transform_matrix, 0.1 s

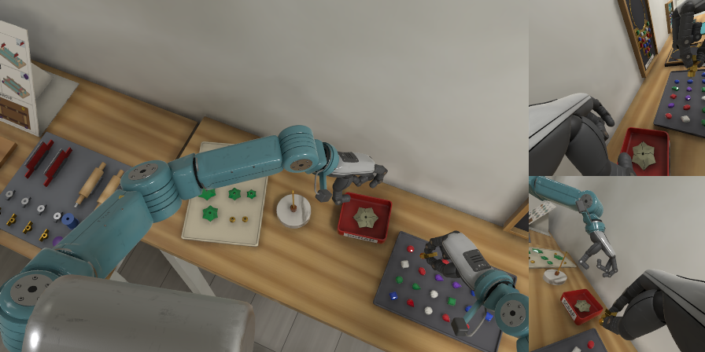R 461 -248 1051, 11 41 -91, 75 56 34, 0, tips 17 38 124, 17 55 125, 6 45 63. L 536 -74 1020, -15 -25 -96, -81 59 -2, 30, tips 16 -16 107, 16 -78 108, 7 -44 73. Base. Camera 68 -161 2038, 37 25 -89, 45 -89 -7
right matrix: -0.651 0.751 0.110 0.461 0.718 0.564 0.408 -0.248 0.244 0.345 -0.906 1.051; gripper: 0.000; thumb: 0.017 0.038 0.124; index: 0.017 0.055 0.125; middle: 0.006 0.045 0.063
left matrix: -0.566 -0.810 -0.154 0.536 -0.772 0.586 -0.246 -0.074 0.289 -0.020 -0.957 1.020; gripper: 0.030; thumb: 0.016 -0.016 0.107; index: 0.016 -0.078 0.108; middle: 0.007 -0.044 0.073
base: 0.000 0.000 0.000

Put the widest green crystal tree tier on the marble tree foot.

right matrix: -0.651 0.751 0.110 0.461 0.718 0.564 0.407 -0.248 0.244 0.344 -0.907 1.051; gripper: 0.001; thumb: 0.018 0.046 0.121; index: 0.018 0.047 0.122; middle: 0.006 0.045 0.062
left matrix: -0.549 -0.823 -0.149 0.537 -0.784 0.568 -0.249 -0.045 0.289 -0.020 -0.957 1.049; thumb: 0.016 -0.015 0.107; index: 0.016 -0.077 0.108; middle: 0.007 -0.044 0.074
